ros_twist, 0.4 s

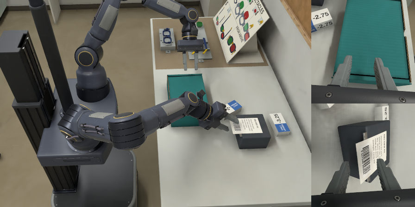R 641 -187 87, 82 0 -58, 58 0 82, 44. L 517 111 128, 1 -71 -71, -100 -2 0, 36. Base. Camera 324 -942 1025, 2 68 -73, 100 -4 -1

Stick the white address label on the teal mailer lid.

right_twist: {linear: {x: 0.019, y: 0.000, z: 0.001}, angular: {x: 0.02, y: -0.01, z: 0.00}}
right_gripper: {position: 0.000}
left_twist: {linear: {x: -0.001, y: 0.000, z: 0.002}, angular: {x: 0.00, y: 0.00, z: 0.00}}
left_gripper: {position: 0.036}
cmd_vel: {linear: {x: 0.000, y: 0.000}, angular: {z: 0.000}}
